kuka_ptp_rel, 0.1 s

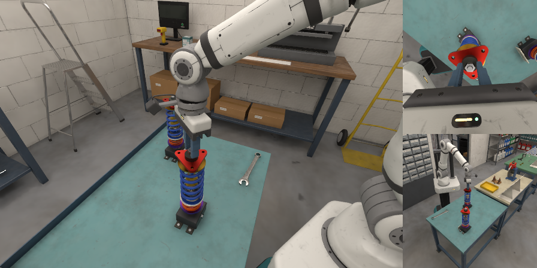R joints -32 12 111 0 57 129, 443 238 316, 0 0 -100, 99 -13 0, 28. Torso joints 476. Camera 112 446 652, 66 -47 -59, -56 -82 3

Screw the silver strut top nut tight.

PTP_REL {A1 0.05, A2 0.08, A3 -0.04, A4 0.00, A5 -0.06, A6 -11.57}
